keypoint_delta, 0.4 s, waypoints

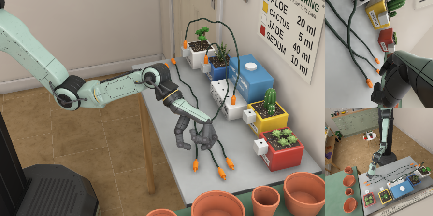R 59 857 889, -5 79 -61, 100 -1 -10, 13, tips 22 33 129, 23 79 131, 8 52 90, -13 48 79. Camera 907, -3 61 79, 100 5 0

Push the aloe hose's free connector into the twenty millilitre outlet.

R503508494490500504499501501t500500500i500500501m500500500r500501500
